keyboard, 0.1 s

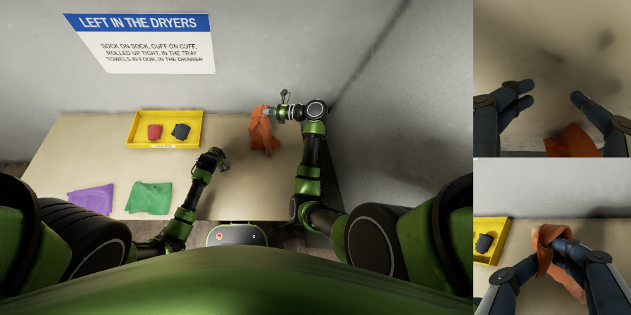R 143 607 546, -31 69 65, 95 22 23, 0, tips 0 -8 146, 12 7 147, -12 6 147. L -63 848 399, 33 93 15, -22 -8 97, 45, tips 0 32 146, 12 -30 147, -12 -31 147. Base. Head 0 63. Camera 1714, 0 89 45, 100 0 0

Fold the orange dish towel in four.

R> a2 r8 s2 i1 j1
